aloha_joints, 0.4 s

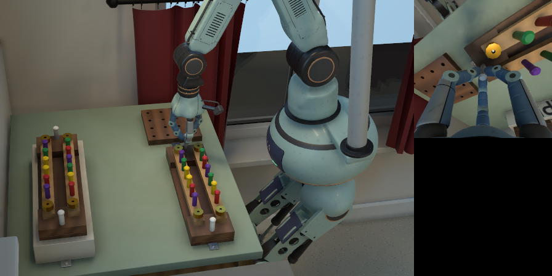R joints -4 12 132 -1 26 -24, 328 27 75, 0 0 -100, 87 49 0, 7, tips 0 -12 146, 10 5 145, -9 5 146. Torso joints 242. Base. Camera 659 1476 1155, -21 -78 -59, -97 22 5
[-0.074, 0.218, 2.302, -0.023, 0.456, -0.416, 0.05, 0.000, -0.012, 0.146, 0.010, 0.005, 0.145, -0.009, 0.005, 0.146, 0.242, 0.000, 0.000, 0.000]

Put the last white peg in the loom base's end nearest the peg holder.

[-0.074, 0.246, 2.303, -0.025, 0.426, -0.414, 0.00, 0.000, -0.001, 0.140, -0.003, -0.004, 0.137, 0.004, -0.002, 0.137, 0.242, 0.000, 0.000, 0.000]
